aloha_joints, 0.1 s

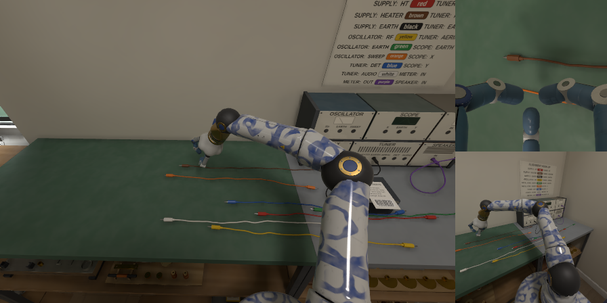R joints 25 60 84 84 115 -55 -1, 635 264 103, 36 41 -84, -41 -74 -54, 18, tips 0 -17 133, 15 9 133, -15 9 133. Torso joints 384. Base. Head 1 39. Camera 26 153 619, 78 2 -63, 2 -100 0
[0.444, 1.047, 1.467, 1.473, 2.013, -0.958, -0.009, 0.13, 0.000, -0.017, 0.133, 0.015, 0.009, 0.133, -0.015, 0.009, 0.133, 0.384, 0.000, 0.000, 0.000, 0.020, 0.680]

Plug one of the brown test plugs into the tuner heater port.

[0.275, 1.234, 1.486, 1.195, 2.069, -1.049, -0.366, 0.13, 0.000, -0.017, 0.133, 0.016, 0.009, 0.132, -0.015, 0.009, 0.132, 0.384, 0.000, 0.000, 0.000, 0.020, 0.682]
